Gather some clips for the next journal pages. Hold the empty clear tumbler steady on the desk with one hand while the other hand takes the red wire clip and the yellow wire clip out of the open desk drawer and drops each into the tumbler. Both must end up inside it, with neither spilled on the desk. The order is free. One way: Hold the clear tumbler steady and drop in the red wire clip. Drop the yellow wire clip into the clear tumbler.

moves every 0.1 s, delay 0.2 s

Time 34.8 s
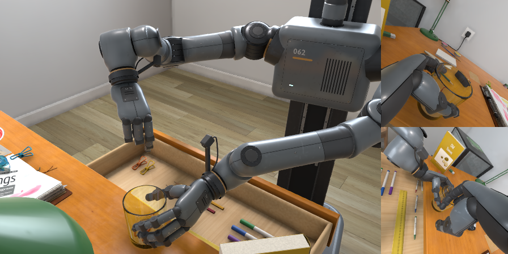C530 R470604415500600499534499406012t517526623i525566624m506544574r487540566e479585522 L476625382406534508508500600080t516502624i528404625m506405624r483407621e607596425

R492520550500492499500t500505499i499495499m500500497r500500498 Li501504501r500503500
R493524549501492499500t500501500i500501500m500500501r500500501 Li501504500r500503500
R493529546501492499500t500499501m500500501r500500501 Lt500489501i501504500r500503500
R494533543501491500500i500503501 Li501503500r500503500
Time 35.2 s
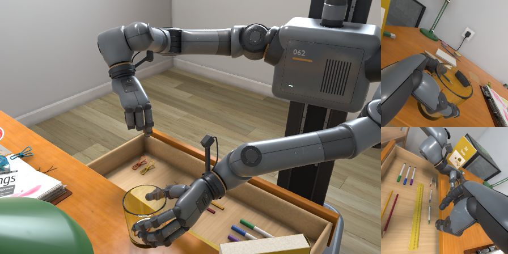C530 R466610441500600499546499411010t517527623i525564624m506544574r487540566e479583543 L476625382406534508508500600081t517502624i528404625m506406624r483408621e607597425

R494537539500492500500e509488527 Li501503501r500503500
R494540536500492499500e509490522 Li501503501r500503500
R495542534501493499500e506497515 Li501503501r500503500
R496542532501493500500 Li501503501r500503500
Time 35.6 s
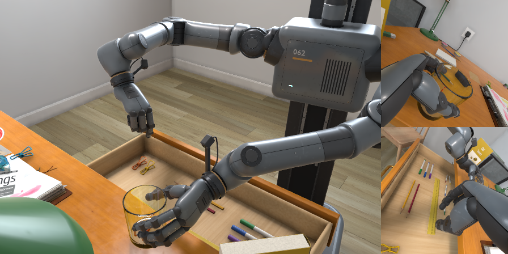C530 R463624459500600499557500418012t517526624i525566625m506544575r487540567e483578558 L477625382406534508508500600080t517502624i528404625m506406624r483408621e607597425

R496537528500494500500 Li501503501
R497532524500495500500 Li501504500
R497526519500495500500 Li501504500
R498520514501496500500 Li501504500
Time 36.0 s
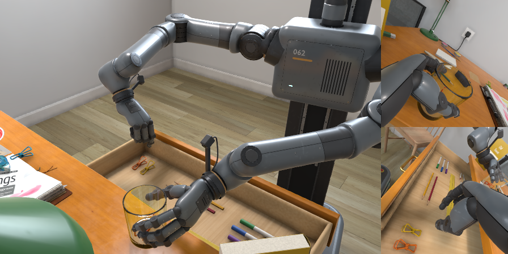C530 R461640472500600500565500424012t517526624i525566625m506544575r487540567e485578564 L477625382406534508508500600081t517502624i528403625m506406624r483408621e607597425

R499510507 Li501503501
R500503502 Li501503501r500503501
Li501503501r500503501
Li501503501r500503500
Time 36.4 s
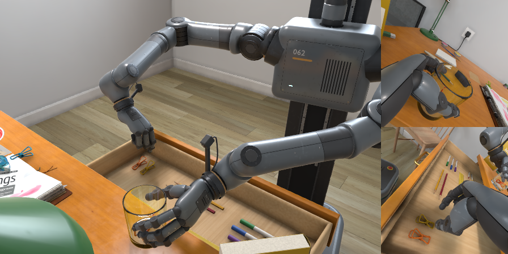C530 R459651480500600500570500428012t517526624i525566625m506544575r487540567e486582566 L476625382406534508508500600080t517502624i528404625m506406624r483408621e607597425

R500501500 Li501503501r499502500
R502508502 Li501504501r499502500
R504516503 Li501504500
R506524504500499500500 Li501504500r499503500
R506529505 Li501503500r499503500
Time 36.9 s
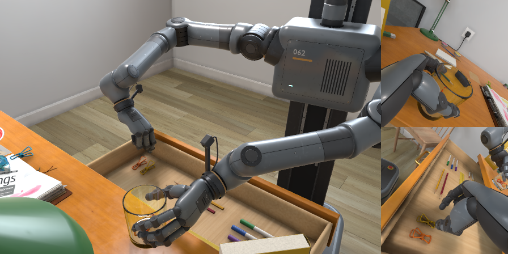C530 R460652480500600500570500428012t517526624i525566625m506544575r487540567e486582567 L476625382406534508508500600081t517502624i528403625m506406624r483408621e607597425

R504530504 Li501503501r499503500
R502525502 Li501503501r500503500
R501516500 Li501503501r500503500
R501510499t500505500i500497500 Li501503501r499503500
